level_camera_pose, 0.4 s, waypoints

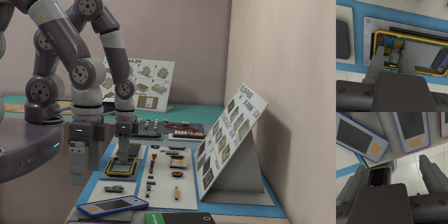R -168 333 965, 0 100 0, -18 0 -98, 94. L -123 424 1412, 0 100 1, -2 1 -100, 29. Base. Camera 455, 1 19 98, 100 -5 0
R458583491500600500482500402094 L469606603500600501498501400029 B500500500

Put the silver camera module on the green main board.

L485600568499600500499500400030
